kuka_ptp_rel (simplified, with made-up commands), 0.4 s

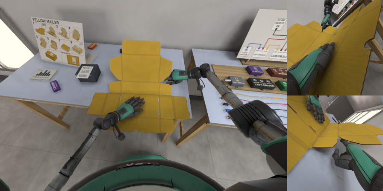R joints 43 31 -29 48 100 -68 -105, 584 -232 796, 28 28 -92, 13 94 32, 0, tips 33 78 95, 26 144 97, 5 40 64, -10 37 59, -22 37 54. L joints -6 20 -25 102 44 -31 -45, 410 34 733, 33 -21 -92, -56 74 -37, 29, tips 54 -104 74, 27 -144 97, 4 -153 102, -18 -145 97, -40 -123 85. Torso joints 292. Base. Head -5 50. Camera 107 -6 1337, 58 -6 -81, -9 -100 1

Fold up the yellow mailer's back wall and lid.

R: PTP_REL {A1 0.77, A2 3.32, A3 -2.59, A4 11.13, A5 -0.47, A6 -6.87, A7 -12.80}
R: SET_index({index_x 1.7, index_y 2.8, index_z -4.2})
L: PTP_REL {A1 -0.01, A2 -0.01, A3 -0.03, A4 -0.09, A5 0.02, A6 0.08, A7 -0.05}
L: GRIP(14.0)
L: SET_thumb({thumb_x -1.0, thumb_y -0.1, thumb_z -0.7})
